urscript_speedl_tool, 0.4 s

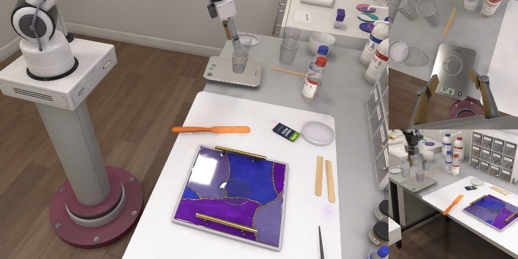R 154 569 1046, 35 94 7, 21 0 -98, 80. Camera 721, 1 70 71, 100 -2 0

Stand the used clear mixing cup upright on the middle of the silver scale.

speedl(in_tool([-0.001, 0.000, -0.006, 0.00, 0.00, 0.00]), a=5)
rq_move(113)
